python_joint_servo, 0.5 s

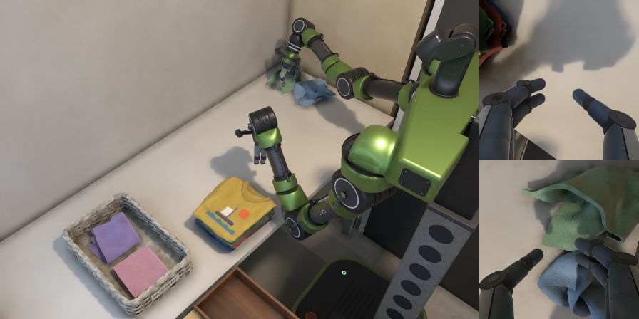R joints 22 58 47 38 -112 80, 723 -420 881, 5 -6 -100, -2 -100 6, 43, tips 0 -31 146, 12 29 147, -12 29 147. L joints -16 20 121 21 -105 160, 520 52 907, 0 0 -100, 66 -75 0, 37, tips 0 27 146, 12 -27 147, -12 -27 147. Torso joints 482. Base. Camera -140 978 2050, 44 -54 -72, -77 -64 1
right.servo_j([0.386, 1.009, 0.826, 0.660, -1.956, 1.402])
right.gripper.move(0.043)
right.move_thumb(0.000, -0.031, 0.146)
right.move_index(0.012, 0.029, 0.147)
right.move_middle(-0.012, 0.029, 0.147)
left.servo_j([-0.287, 0.357, 2.116, 0.365, -1.840, 2.790])
left.gripper.move(0.037)
left.move_thumb(0.000, 0.027, 0.146)
left.move_index(0.012, -0.027, 0.147)
left.move_middle(-0.012, -0.027, 0.147)
torso.move(0.482)
base.move(0.000, 0.000, 0.000)

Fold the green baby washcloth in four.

right.servo_j([0.396, 1.144, 0.443, 0.630, -1.863, 1.203])
right.gripper.move(0.042)
right.move_index(0.012, 0.030, 0.147)
left.move_middle(-0.012, -0.026, 0.147)
